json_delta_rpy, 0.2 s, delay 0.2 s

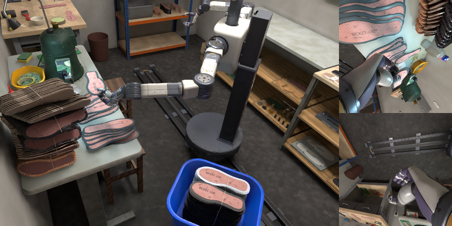R 551 -478 891, 97 12 -22, -22 -6 -97, 47, tips 15 16 124, 21 78 125, 4 77 125, -12 78 121, -28 80 109. L 462 745 930, 99 -14 10, -11 -8 99, 0, tips 16 -37 125, 22 -52 125, 4 -52 123, -13 -48 122, -28 -50 109. Base. Camera -277 1535 1706, 31 -69 -65, -89 -45 6

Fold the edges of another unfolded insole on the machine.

{"right": {"position": {"x": 10.6, "y": 24.4, "z": 1.9}, "rotation": {"roll": 0.0, "pitch": -1.0, "yaw": 4.5}}, "left": {"position": {"x": 10.5, "y": -52.4, "z": 2.8}, "rotation": {"roll": 0.1, "pitch": 0.0, "yaw": -4.5}}}
